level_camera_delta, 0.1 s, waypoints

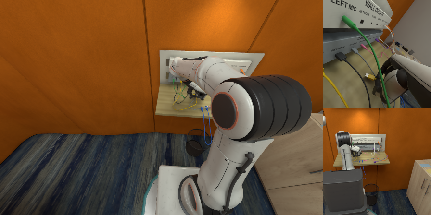R 233 514 551, 5 100 4, 100 -5 8, 0, tips 24 62 153, 26 83 155, 9 63 93, -14 60 82, -31 58 75. Base. Camera 1418, 0 74 67, 100 0 0

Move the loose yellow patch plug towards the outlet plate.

R502488500500500499500t500501499i500499500m500500500r500500500l501500501 B500500500
